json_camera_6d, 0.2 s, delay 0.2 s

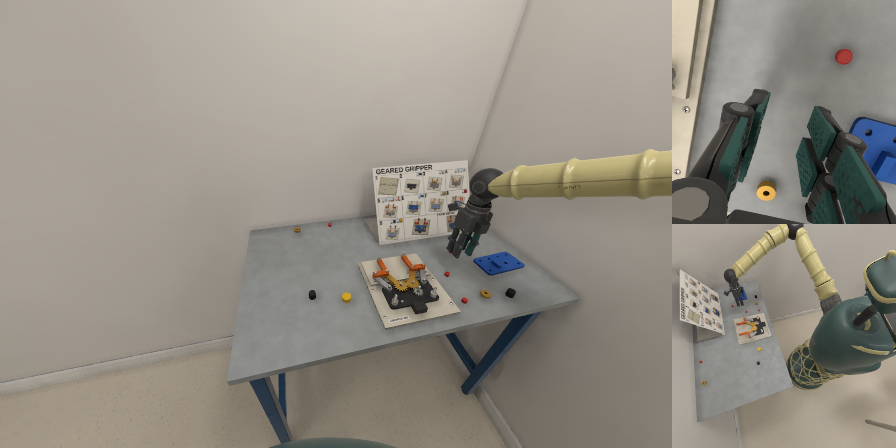R 413 81 746, -1 82 57, 97 -13 21, 36. Base. Camera 576, 0 -82 -57
{"arm": {"position": [0.413, 0.081, 0.746], "rotation": [-0.250, -0.551, 0.796, 0.968, -0.131, 0.213], "gripper": 0.036}, "base": [0.000, 0.000, 0.000]}

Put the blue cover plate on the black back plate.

{"arm": {"position": [0.506, 0.097, 0.758], "rotation": [-0.262, -0.547, 0.796, 0.965, -0.147, 0.217], "gripper": 0.036}, "base": [0.000, 0.000, 0.000]}
